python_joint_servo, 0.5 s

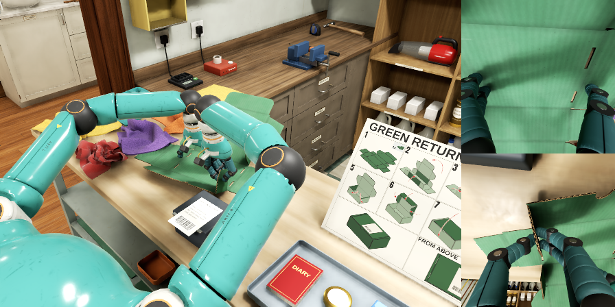R joints 147 45 -95 82 108 -84 -21, 580 -23 919, 18 -2 -98, 6 100 0, 0, tips 0 -9 145, 12 3 146, -12 7 147. L joints 138 48 -97 67 106 -81 -42, 665 112 870, 16 2 -99, -3 100 2, 126, tips 0 84 140, 12 -90 138, -12 -84 141. Torso joints 299. Base. Camera -128 -489 1555, 71 44 -55, 51 -86 -2
right.servo_j([2.563, 0.787, -1.651, 1.433, 1.883, -1.458, -0.364])
right.gripper.move(0.000)
right.move_thumb(0.000, -0.009, 0.145)
right.move_index(0.012, 0.003, 0.146)
right.move_middle(-0.012, 0.007, 0.147)
left.servo_j([2.414, 0.836, -1.697, 1.171, 1.842, -1.412, -0.730])
left.gripper.move(0.126)
left.move_thumb(0.000, 0.084, 0.140)
left.move_index(0.012, -0.090, 0.138)
left.move_middle(-0.012, -0.084, 0.141)
torso.move(0.299)
base.move(0.000, 0.000, 0.000)

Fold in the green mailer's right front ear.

right.servo_j([2.449, 0.601, -1.618, 0.931, 1.988, -1.625, -0.673])
right.move_thumb(0.000, 0.016, 0.130)
right.move_index(0.012, -0.015, 0.136)
right.move_middle(-0.012, -0.014, 0.134)
left.servo_j([2.406, 0.821, -1.711, 1.169, 1.833, -1.420, -0.744])
left.move_thumb(0.000, 0.083, 0.141)
left.move_index(0.012, -0.082, 0.142)
left.move_middle(-0.012, -0.082, 0.142)
